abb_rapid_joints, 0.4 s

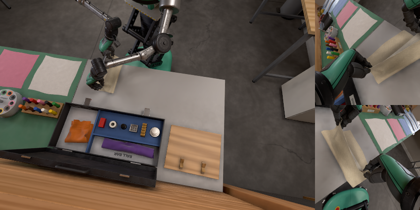R joints 91 6 -96 95 61 -99 122, 435 79 866, -16 10 -98, 82 -53 -19, 0, tips 16 44 123, 22 56 126, 5 55 124, -13 50 121, -28 52 109. L joints 65 26 -42 67 67 -85 -44, 610 169 867, -7 19 -98, -38 90 20, 0, tips 12 -43 123, 22 -49 125, 2 -48 126, -12 -47 122, -27 -49 110. Torso joints 233. Base. Camera 758 676 1687, -28 -20 -94, -62 79 1
T_ROB_R: MoveAbsJ [91.4,5.9,-95.7,95.0,61.1,-98.8,121.9], vmax, fine, tool0;
T_ROB_R: g_MoveTo 0.0;
T_ROB_R: Set_thumb [15.9,44.2,122.9];
T_ROB_R: Set_index [22.0,56.1,125.8];
T_ROB_R: Set_middle [4.6,54.8,124.4];
T_ROB_R: Set_ring [-12.7,49.9,121.2];
T_ROB_R: Set_little [-27.7,51.6,109.4];
T_ROB_L: MoveAbsJ [64.9,26.5,-41.6,66.7,66.6,-84.7,-43.9], vmax, fine, tool0;
T_ROB_L: g_MoveTo 0.0;
T_ROB_L: Set_thumb [11.9,-43.5,123.2];
T_ROB_L: Set_index [22.4,-48.7,125.2];
T_ROB_L: Set_middle [1.9,-47.8,126.2];
T_ROB_L: Set_ring [-12.3,-46.9,121.9];
T_ROB_L: Set_little [-27.2,-49.1,109.6];
Set_torso [232.7];
Set_base [0.0,0.0,0.0];

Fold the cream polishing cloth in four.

T_ROB_R: MoveAbsJ [88.8,9.9,-96.2,94.8,60.8,-94.5,119.2], vmax, fine, tool0;
T_ROB_R: Set_thumb [16.4,53.0,119.6];
T_ROB_R: Set_index [20.5,47.6,122.6];
T_ROB_R: Set_middle [4.0,53.5,123.3];
T_ROB_R: Set_ring [-12.7,50.3,121.3];
T_ROB_L: MoveAbsJ [66.7,21.4,-44.9,59.7,63.1,-83.1,-44.2], vmax, fine, tool0;
T_ROB_L: Set_thumb [18.5,-69.0,110.8];
T_ROB_L: Set_index [19.3,-31.8,117.1];
T_ROB_L: Set_middle [4.6,-38.6,121.1];
T_ROB_L: Set_ring [-12.3,-47.7,121.9];
T_ROB_L: Set_little [-27.5,-49.5,109.6];
Set_base [0.0,-0.1,0.0];
